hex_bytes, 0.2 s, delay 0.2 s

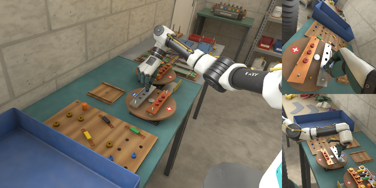R 91 506 805, 0 100 0, -65 0 -76, 0, tips 15 38 124, 17 52 126, 6 44 66, -10 41 60, -21 40 54. Base. Camera 598, 7 56 82, 99 -12 0

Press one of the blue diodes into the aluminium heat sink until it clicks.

7F880B7EA800800800FFF800800800800800800800800800800800800800800800800800800
